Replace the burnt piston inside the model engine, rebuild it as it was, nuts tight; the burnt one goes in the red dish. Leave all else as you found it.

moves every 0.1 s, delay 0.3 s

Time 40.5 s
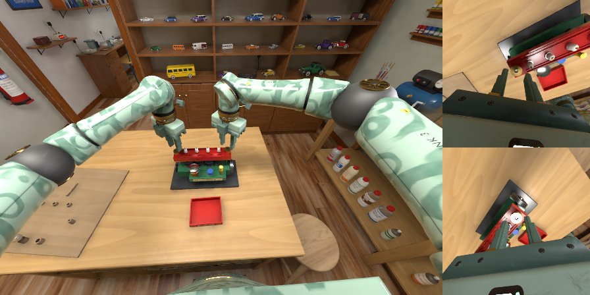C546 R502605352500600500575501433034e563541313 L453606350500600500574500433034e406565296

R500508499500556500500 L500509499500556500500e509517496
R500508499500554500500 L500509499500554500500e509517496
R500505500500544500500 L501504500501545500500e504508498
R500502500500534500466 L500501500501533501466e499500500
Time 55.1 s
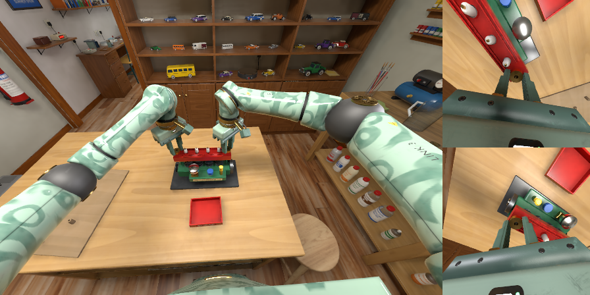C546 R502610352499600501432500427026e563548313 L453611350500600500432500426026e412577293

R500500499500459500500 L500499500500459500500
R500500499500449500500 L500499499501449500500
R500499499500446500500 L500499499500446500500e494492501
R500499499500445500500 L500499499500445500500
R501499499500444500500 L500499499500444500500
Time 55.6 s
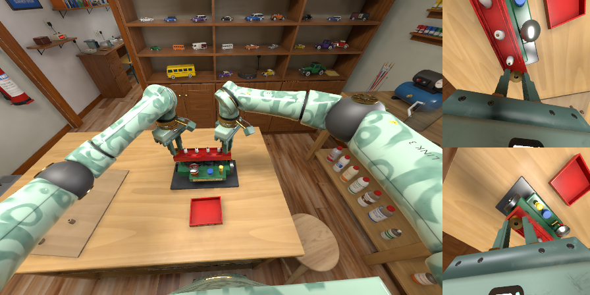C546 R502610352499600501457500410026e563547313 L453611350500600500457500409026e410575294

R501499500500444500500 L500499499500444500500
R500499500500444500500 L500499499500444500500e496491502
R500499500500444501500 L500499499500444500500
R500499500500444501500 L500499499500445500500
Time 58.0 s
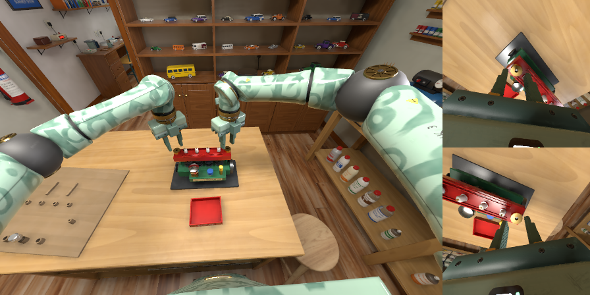C546 R502604352499600501586500551034e561535313 L453605350500600501586500552034e404559296

R500500499500556500500 L501500499500556501500
R501500499500555500500 L500500499500555500500
R500504499500555499500 L500503500500555500500e507515498
R500507499500556499500 L500507500500556500500
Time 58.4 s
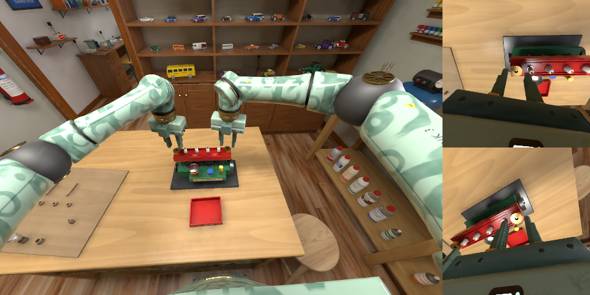C546 R502604352500600500595500469034e562538313 L453605350500600500595500469034e406564296

R500508500500556500500 L499509500500556500500
R500509500500556500500 L500509499500556501500e509518496
R500509499500556500500 L500509499501556501500e506513497
R500508499500554500500 L501508499500554500500
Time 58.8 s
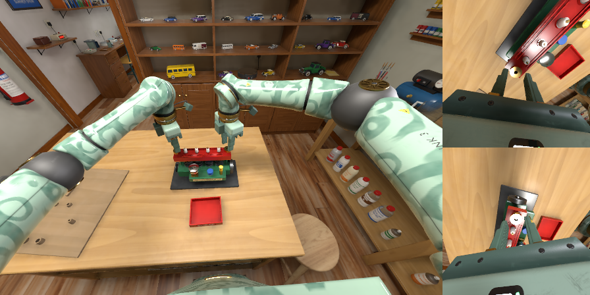C546 R502606352500600501541501409034e562541313 L453607350500600500541500409034e408570295

R500504499500545500500 L500505500500545500500e502504498
R500502499500534500466 L500501500500534500466e499500500
R500500499500519500500 L499499499500518500500
R500500499
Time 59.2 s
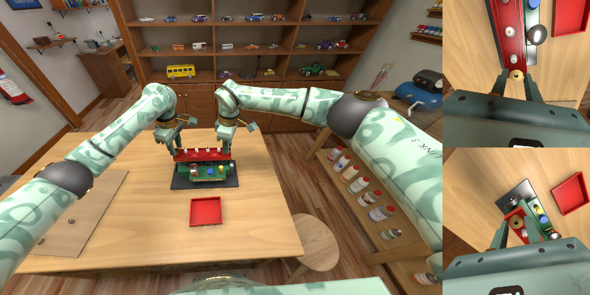C546 R502609352499600501459500409034e563546313 L453610349500600500459500409034e411576293

L500499499500501500500
hold
hold
R500500499500480500500 L500499499500480500500
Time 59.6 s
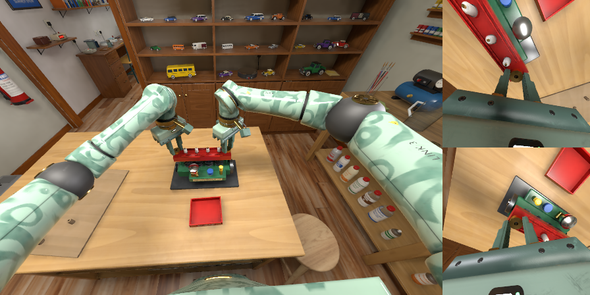C546 R502610352499600501432500427027e563548313 L453611349500600500433500426027e411576293

R500500499500459500500 L500499499500459500500
R500500499500450500500 L500499499500449500500
R500500499500446500500 L500499499500446500500e495491501
R500500499500444500500 L500499499500445500500
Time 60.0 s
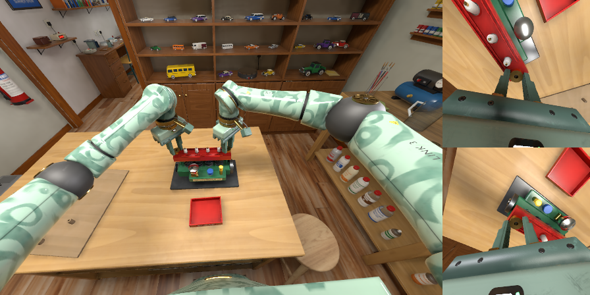C546 R502610352499600501442500419027e563547313 L453611349500600500442500419027e410575293

R500500499500444500500 L500499499500444500500
R500500500500445500500 L500499499500444500500
R500500500500444500500 L500499499500444501500
R500500500500444501500 L500499499500444501500e497492502
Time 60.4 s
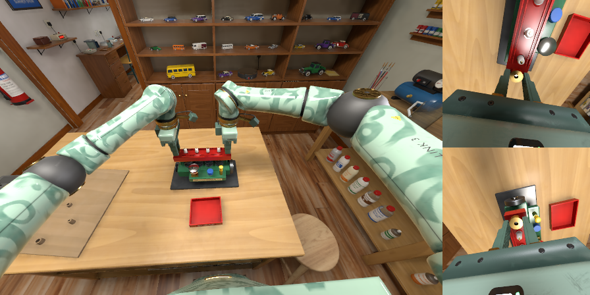C546 R502610352500600501518501402027e562544313 L453611350500600500518500402027e408571294

R500500500500444501500 L500499499500444500500
R500500500500444500500 L500499499500445500500
R500500500501444501500 L500499499500445500500
R500500500501445501500 L500499499500445500500
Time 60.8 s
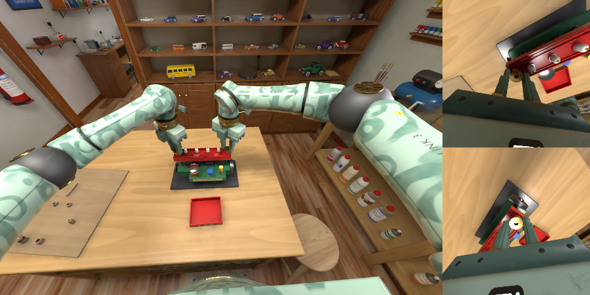C546 R502610352500600500585500448027e562541313 L453611350500600500586500448027e406566295

R500500500500444501500 L500499499500444501500
R499500500500444501500 L500499499500444501500e499492501
R499500500500446501500 L500499499500446500500
R499500500500455501500 L500499499500455500500
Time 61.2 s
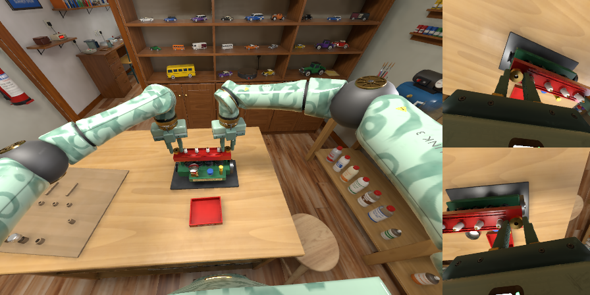C546 R502610352500600500596500529027e561539313 L453611350500600500596500529027e404561296

R499500500500466501510 L500499499500467500510
R499500500500481501507 L500499499500481500507
hold
hold
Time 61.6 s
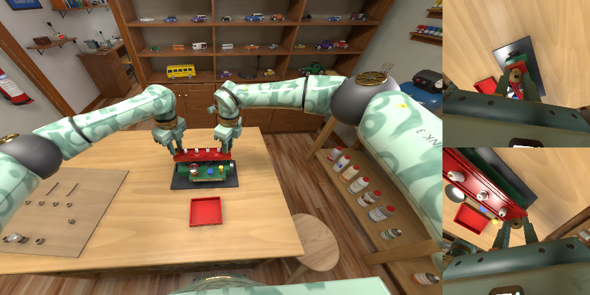C546 R502610352500600500548500588027e560537313 L453611350500600501547500588027e403558296

R500497499500503500500 L500498500500504500500
R500488499500520500500 L500488500500520500500
R500479500500539500500 L501480499500538500500
R501484500500549500500 L500484499500549500500
